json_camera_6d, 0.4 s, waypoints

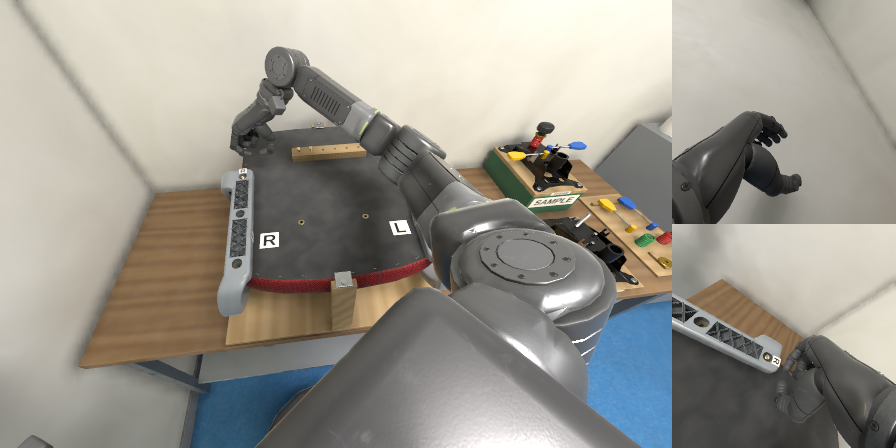R -199 -169 659, 0 64 77, -100 5 -4, 6, tips 18 32 106, 18 62 108, 7 44 74, -10 40 66, -22 39 59. L -514 177 316, -59 -40 70, 37 64 67, 60, tips 15 -9 124, 21 -84 125, 4 -84 125, -13 -85 121, -28 -87 109. Base. Head -43 50. Camera 710, 0 -64 -77
{"right": {"position": [-0.199, -0.169, 0.659], "rotation": [0.067, 0.769, -0.636, -0.998, 0.050, -0.044], "gripper": 0.006, "thumb": [0.018, 0.032, 0.106], "index": [0.018, 0.062, 0.108], "middle": [0.007, 0.044, 0.074], "ring": [-0.010, 0.040, 0.066], "little": [-0.022, 0.039, 0.059]}, "left": {"position": [-0.514, 0.177, 0.316], "rotation": [0.716, -0.659, 0.230, 0.370, 0.638, 0.675], "gripper": 0.060, "thumb": [0.015, -0.009, 0.124], "index": [0.021, -0.084, 0.125], "middle": [0.004, -0.084, 0.125], "ring": [-0.013, -0.085, 0.121], "little": [-0.028, -0.087, 0.109]}, "base": [0.000, 0.000, 0.000], "head": [-0.749, 0.873]}

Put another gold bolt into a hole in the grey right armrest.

{"right": {"position": [-0.084, -0.228, 0.710], "rotation": [-0.409, 0.701, -0.584, -0.912, -0.313, 0.264], "gripper": 0.006, "thumb": [0.018, 0.031, 0.106], "index": [0.018, 0.062, 0.108], "middle": [0.007, 0.044, 0.074], "ring": [-0.010, 0.040, 0.066], "little": [-0.021, 0.039, 0.058]}, "left": {"position": [-0.513, 0.176, 0.316], "rotation": [0.716, -0.658, 0.232, 0.369, 0.639, 0.675], "gripper": 0.060, "thumb": [0.016, -0.010, 0.124], "index": [0.021, -0.084, 0.125], "middle": [0.004, -0.085, 0.125], "ring": [-0.013, -0.085, 0.121], "little": [-0.028, -0.086, 0.109]}, "base": [0.000, 0.000, 0.000], "head": [-0.748, 0.873]}
